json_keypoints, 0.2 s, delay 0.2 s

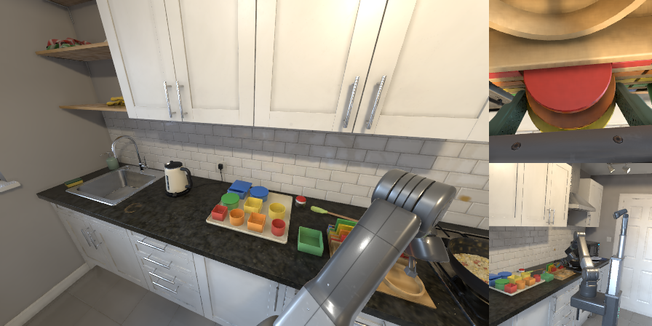R 598 -460 65, 71 -5 -70, 7 100 0, 100. Base. Camera -79 22 691, 88 25 -40, 27 -96 0
{"arm": {"points": [512.5, -454.3, 149.3, 593.5, -520.3, 65.2, 601.8, -400.3, 64.9]}, "base": [0.0, 0.0, 0.000]}

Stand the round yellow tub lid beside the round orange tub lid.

{"arm": {"points": [511.8, -454.9, 148.8, 592.7, -525.7, 64.8, 601.7, -396.1, 64.8]}}
